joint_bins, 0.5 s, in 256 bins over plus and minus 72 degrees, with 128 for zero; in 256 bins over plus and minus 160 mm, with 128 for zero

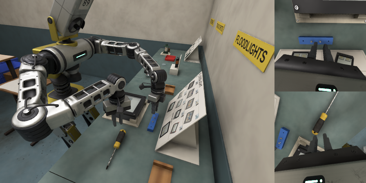R joints 71 48 -72 114 -100 99 108, 399 -185 102, 0 0 -100, -71 -71 0, 20. L joints 92 -1 -106 51 -78 79 -145, 543 -4 76, -1 0 -100, 26 96 0, 21. Torso joints 379. Base. Camera 613 -647 566, -23 83 -50, 96 28 4

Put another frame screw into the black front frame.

128 128 128 128 128 128 128 46 127 128 128 127 128 128 127 48 128 128 128 128
